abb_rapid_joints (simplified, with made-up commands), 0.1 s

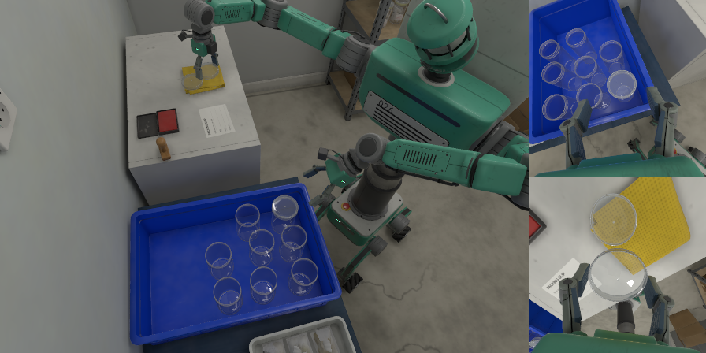R joints 112 84 86 89 -88 -108 -98, 411 -647 250, 0 0 -100, -97 -25 0, 80. L joints 129 14 62 114 75 43 -103, 492 -37 246, 53 -38 -76, -58 -82 0, 83. Torso joints 236. Base. Camera 932 238 1044, -38 -41 -83, -75 66 2
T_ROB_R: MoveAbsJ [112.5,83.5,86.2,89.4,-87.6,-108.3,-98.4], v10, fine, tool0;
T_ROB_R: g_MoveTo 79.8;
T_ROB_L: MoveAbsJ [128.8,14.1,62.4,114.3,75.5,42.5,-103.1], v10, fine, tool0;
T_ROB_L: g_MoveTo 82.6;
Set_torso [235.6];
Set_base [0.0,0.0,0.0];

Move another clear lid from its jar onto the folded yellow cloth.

T_ROB_R: MoveAbsJ [113.5,85.7,85.4,85.0,-90.5,-108.2,-96.1], v300, fine, tool0;
T_ROB_R: g_MoveTo 69.8;
